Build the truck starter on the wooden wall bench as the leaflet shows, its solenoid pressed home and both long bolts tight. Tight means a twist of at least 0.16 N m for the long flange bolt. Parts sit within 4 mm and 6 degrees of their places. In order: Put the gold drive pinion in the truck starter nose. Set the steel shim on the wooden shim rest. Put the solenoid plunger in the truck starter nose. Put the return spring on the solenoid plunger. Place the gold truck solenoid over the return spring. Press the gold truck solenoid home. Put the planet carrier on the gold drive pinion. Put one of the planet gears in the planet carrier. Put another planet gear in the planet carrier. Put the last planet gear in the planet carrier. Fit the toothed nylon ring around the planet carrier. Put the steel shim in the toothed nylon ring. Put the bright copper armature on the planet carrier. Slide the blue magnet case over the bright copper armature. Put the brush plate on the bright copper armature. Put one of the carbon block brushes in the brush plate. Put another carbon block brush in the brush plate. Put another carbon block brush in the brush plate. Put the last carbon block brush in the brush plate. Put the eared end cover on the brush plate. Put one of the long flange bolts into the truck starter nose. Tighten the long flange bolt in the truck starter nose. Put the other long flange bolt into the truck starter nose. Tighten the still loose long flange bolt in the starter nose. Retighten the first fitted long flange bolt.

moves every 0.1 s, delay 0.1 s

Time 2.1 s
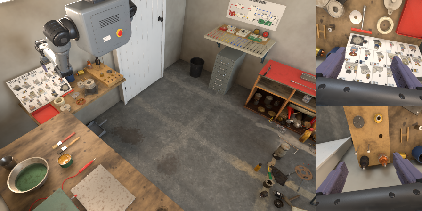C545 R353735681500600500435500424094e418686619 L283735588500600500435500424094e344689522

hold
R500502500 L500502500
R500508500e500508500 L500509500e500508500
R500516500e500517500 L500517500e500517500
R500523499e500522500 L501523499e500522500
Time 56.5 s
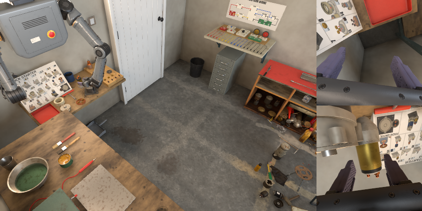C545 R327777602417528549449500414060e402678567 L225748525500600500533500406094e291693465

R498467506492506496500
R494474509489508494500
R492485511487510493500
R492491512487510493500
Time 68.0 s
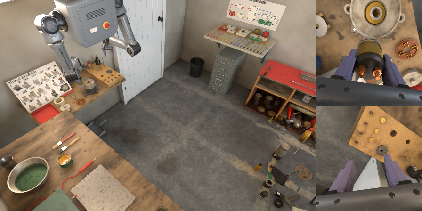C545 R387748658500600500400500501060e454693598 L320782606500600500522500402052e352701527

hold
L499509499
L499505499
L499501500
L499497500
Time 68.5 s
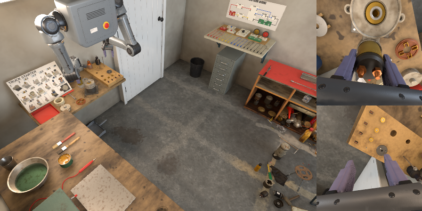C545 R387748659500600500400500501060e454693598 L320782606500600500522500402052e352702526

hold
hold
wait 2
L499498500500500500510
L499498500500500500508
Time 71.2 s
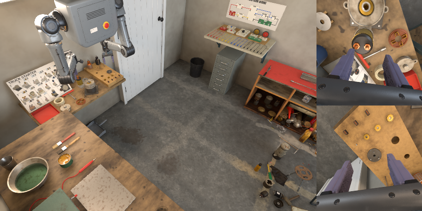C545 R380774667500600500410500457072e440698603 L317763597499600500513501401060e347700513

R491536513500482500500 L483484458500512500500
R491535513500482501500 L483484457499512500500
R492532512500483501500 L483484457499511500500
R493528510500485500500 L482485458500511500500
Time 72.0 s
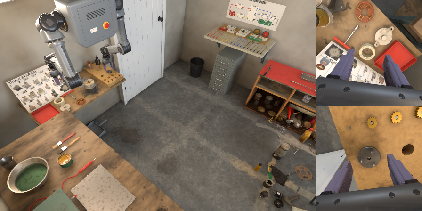C545 R374796675500600499434500425072e432701618 L303750562500600500481500402060e365694498

L495495487
L498499496
hold
hold
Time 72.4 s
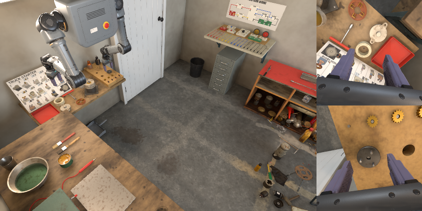C545 R374797675500600500435501424072e432701619 L301748557500600501476501403060e371693500

R501510501499500501500
R500520502
R499519502
R500513501
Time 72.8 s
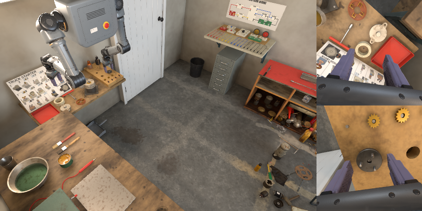C545 R374802676500600499435499424072e430701620 L301748557500600501476500403060e370693500

R501507500
hold
hold
R500500500500500500460
R500500499500500500460
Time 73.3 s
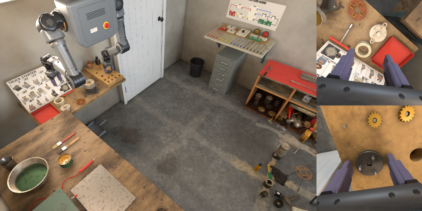C545 R374805676499600500435499424072e429702622 L301748557500600500476500403060e370693500

R500500500500500500460
hold
hold
R500500500500500500460
R500500500500500500490
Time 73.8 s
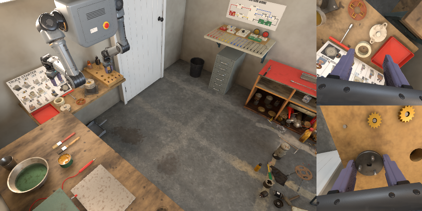C545 R374805676499600500435499424055e429702622 L301748557500600501476500403060e370693500

R500500500500500500490
R500500500500500500490
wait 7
R499500500
hold
hold
hold
R500490500
R500479499
R497476494500501500500
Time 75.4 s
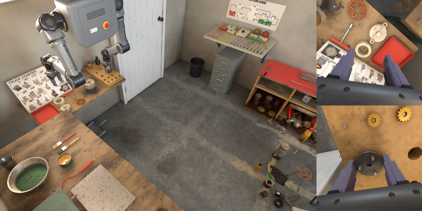C545 R374802676499600500435499424055e429702622 L301748557500600500476500403060e370693500

R492477485500504500500
R483479470500507500500
R478482459500511500500
R476483454500512500500
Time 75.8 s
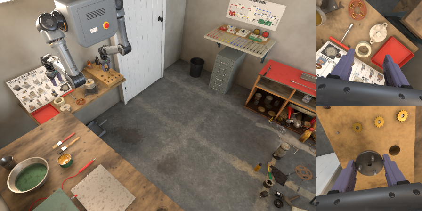C545 R368791664500600500427500432055e434701613 L301748557500600500476500403060e370693500

R475483454499512500500
R475483454499512500500
R476483454500512500500
R477483454500513500500
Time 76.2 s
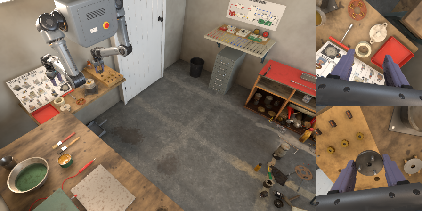C545 R358784646499600500417499445055e435700610 L301748557500600500476500403060e370693500

R476483454500513500500
R475483453499512500500
R475483455500512500500
R477484458500511500500
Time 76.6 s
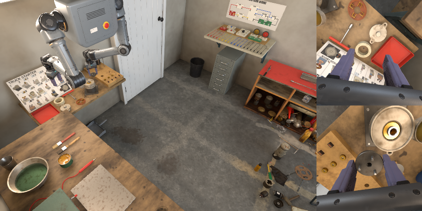C545 R348777625499600500407499462055e434701612 L301748557500600500476500403060e370693500

R481488465500509500500
R487496476499506500500
R493503486499503500500
R497506494
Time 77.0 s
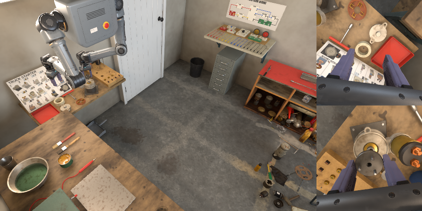C545 R341774612500600500404499474055e426701614 L301748557500600500476500403060e370693500

R499505498
R500503500500500501500
hold
hold
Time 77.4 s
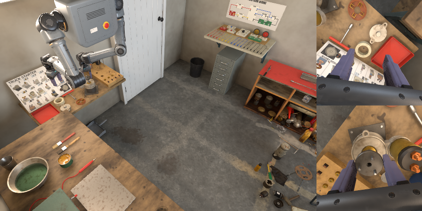C545 R340776611499600499403499474055e426701611 L301748557500600500476500403060e370693500

hold
R499502501
R499504502500500499500
R499505501
R499506501
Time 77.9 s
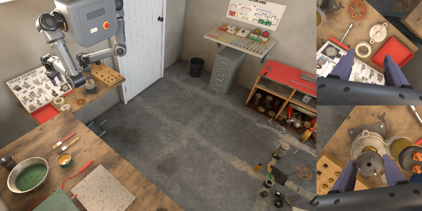C545 R340777611499600499403499474055e425701611 L301748557500600501476500403060e370693500

R500507500
R500507500
R500511500
R500514500
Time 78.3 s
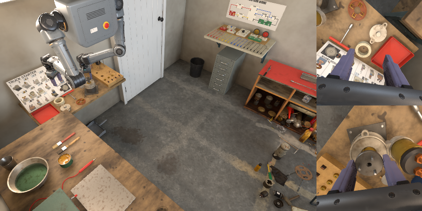C545 R340780611500600499403499474055e424701608 L301748557500600500476500403060e370693500

R500513500
R500509500
R500504500
hold
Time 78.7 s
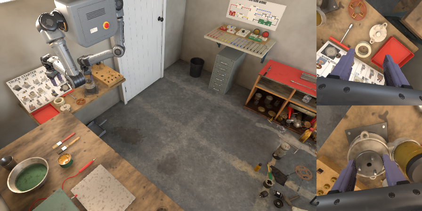C545 R340785611500600499403499474055e423700606 L301748557500600500476500403060e370693500

hold
R500500500500500500510
R500500500500500500509
R500500500
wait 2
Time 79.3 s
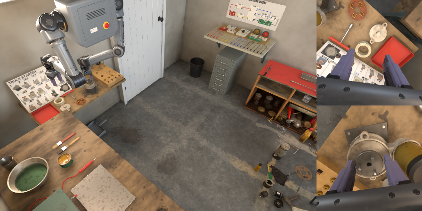C545 R340786611499600499403499474064e423700606 L301748557500600501476500403060e370693500

hold
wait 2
R500492500
R500483501501500500472
R500478501
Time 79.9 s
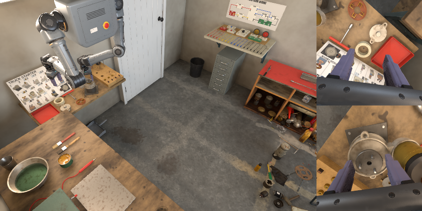C545 R340782611499600500403499474064e424701608 L301748557500600500476500403060e370693500

R502479502
R510486510499497500500
R520495520499493499500
R528507528500491499500
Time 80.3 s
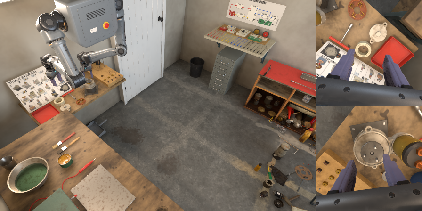C545 R344776616500600499405500469041e430701613 L301748557500600501476500403060e370693500

R531516532500490500500
R532520533500489500500
R532520533501489500500
R532520534501489500500
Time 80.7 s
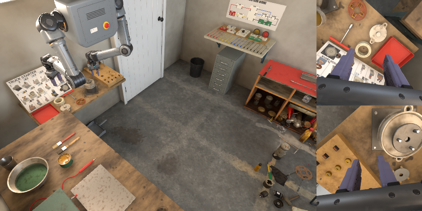C545 R358784630500600500411500454036e439699609 L301748557500600501476500403060e370693500

R531521532500490500500
R523523524500492500500
R515524516500495500500
R507519508
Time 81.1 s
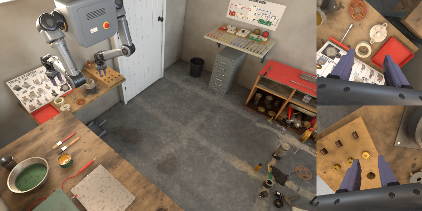C545 R368792641500600500417500444036e442698606 L301748557500600501476500403060e370693500

R502513503
R500508501
R500505501
hold
